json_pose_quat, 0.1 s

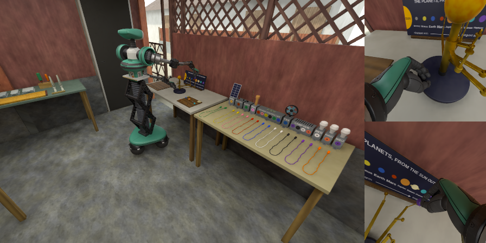R 664 -398 997, 1 0 -100, 92 -38 1, 0, tips 14 40 124, 17 50 125, 7 44 67, -10 41 60, -21 40 54. L 451 -198 841, 14 -52 -84, -97 -26 0, 7, tips 15 -36 124, 24 -57 125, 6 -59 126, -10 -41 66, -22 -39 60. Base. Camera -1255 -1617 1659, 68 51 -53, 60 -80 -1
{"right": {"position": [0.664, -0.398, 0.997], "rotation": [0.001, 0.831, 0.556, 0.006], "gripper": 0.000, "thumb": [0.014, 0.040, 0.124], "index": [0.017, 0.050, 0.125], "middle": [0.007, 0.044, 0.067], "ring": [-0.010, 0.041, 0.060], "little": [-0.021, 0.040, 0.054]}, "left": {"position": [0.451, -0.198, 0.841], "rotation": [0.171, 0.761, -0.586, 0.222], "gripper": 0.007, "thumb": [0.015, -0.036, 0.124], "index": [0.024, -0.057, 0.125], "middle": [0.006, -0.059, 0.126], "ring": [-0.010, -0.041, 0.066], "little": [-0.022, -0.039, 0.060]}, "base": [0.000, 0.000, 0.000]}

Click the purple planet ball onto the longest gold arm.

{"right": {"position": [0.664, -0.399, 0.979], "rotation": [-0.004, 0.831, 0.556, -0.002], "thumb": [0.016, 0.049, 0.122], "index": [0.018, 0.041, 0.122], "middle": [0.007, 0.044, 0.068], "ring": [-0.010, 0.041, 0.059]}, "left": {"position": [0.454, -0.196, 0.828], "rotation": [0.172, 0.765, -0.583, 0.212], "gripper": 0.013, "thumb": [0.015, -0.036, 0.125], "index": [0.024, -0.057, 0.126], "middle": [0.006, -0.072, 0.131], "little": [-0.021, -0.039, 0.060]}}
